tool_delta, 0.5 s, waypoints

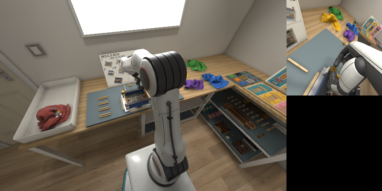R 11 585 635, -1 100 0, 92 0 39, 7, tips 24 46 154, 25 85 157, 9 64 89, -15 61 79, -31 60 72. Base. Camera 669, 0 74 68, 100 0 0

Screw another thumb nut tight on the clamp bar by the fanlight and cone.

R501497502499499623493t501507497i501494497m500500500r500500500l501499500 B500500500
